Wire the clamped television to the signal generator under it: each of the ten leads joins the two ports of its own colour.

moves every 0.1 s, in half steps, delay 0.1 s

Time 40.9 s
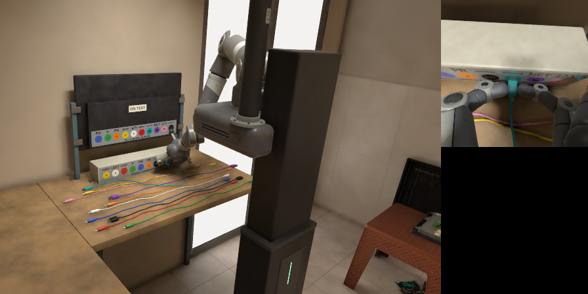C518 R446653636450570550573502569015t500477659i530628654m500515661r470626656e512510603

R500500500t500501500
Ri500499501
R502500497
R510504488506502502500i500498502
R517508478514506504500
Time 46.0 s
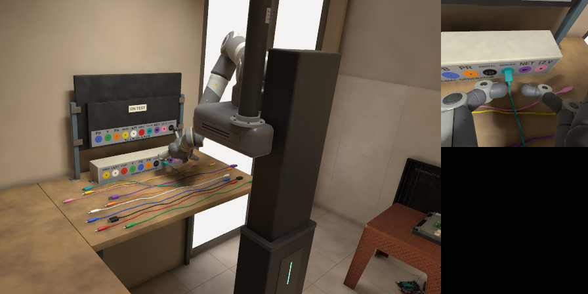C518 R453644629462562568586496552021t500477658i530624657m500521660r470625656e515511603

R520488510499534497500
R521490511499536497500
R523492515499536497500
R527496517499534497500
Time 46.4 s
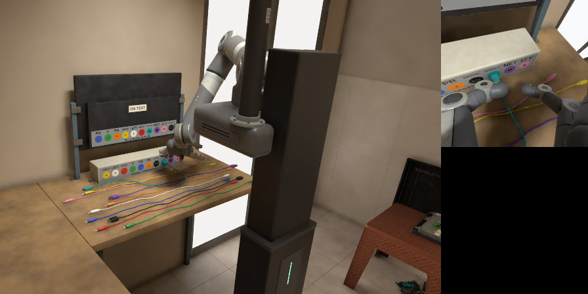C518 R458641631482563575596495527021t500477658i530624657m500521660r470625656e512511603

R527496520499534497500
R532498521499534497500
R535498523499536497500
R539500525498536499500
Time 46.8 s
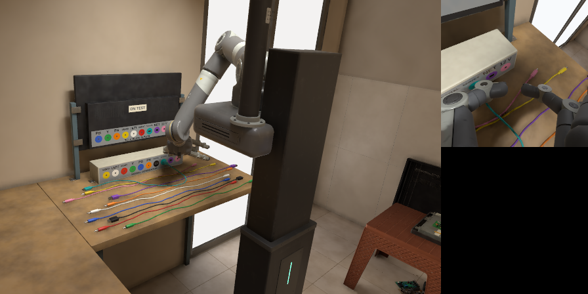C518 R465640636503564577600493501021t500477658i530624657m500521660r470625656e510511602

R539500525498534499500e502508501
R542502527497534498500
R544502528497534498500
R543502526498534499500
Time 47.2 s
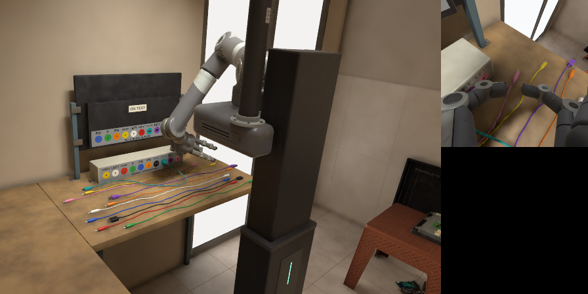C518 R475641641524565572596492474021t500477658i530624657m500521660r470625656e510512603

R543504526497534498500e508514503
R543506526497534498500
R540508523497536498500
R532508521496534499500
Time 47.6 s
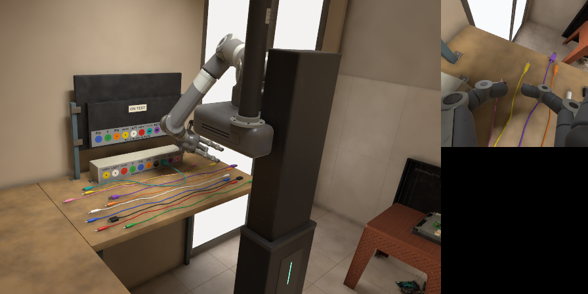C518 R485642647543567561586490450021t500477658i530624657m500521660r470625656e511514603

R524510518496534499500
R515512517496534499500
R505516515496532499500e487538498
R497526512494528501500
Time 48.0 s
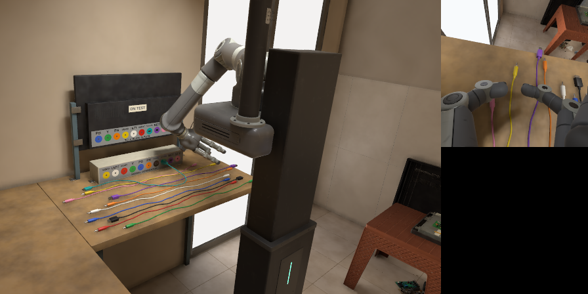C518 R491644651558568545570488429021t500477658i530624657m500521660r470625656e509519603

R496532509494522501500
R499520504497512501500
hold
R500498500500500500500
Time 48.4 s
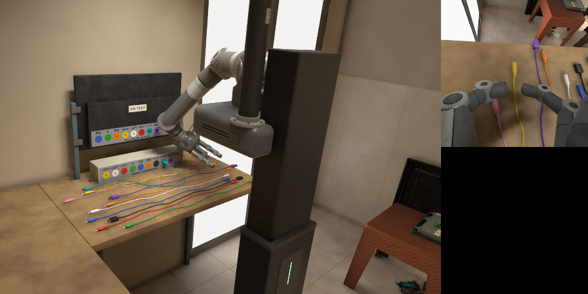C518 R491650652564570532557485419021t500477658i530624657m500521660r470625656e506528602

hold
hold
R523516513
R546530521
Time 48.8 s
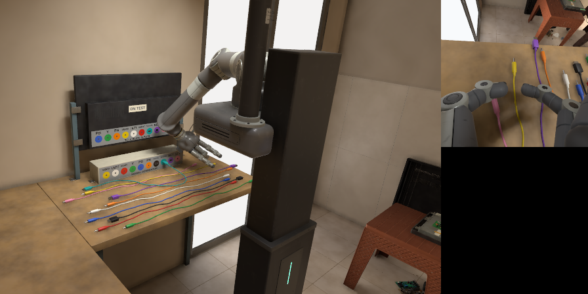C518 R490649652564570532557485419021t500477658i530624657m500521660r470625656e506528602

R551536521
R538534518e525528502
R527530510
R520524506
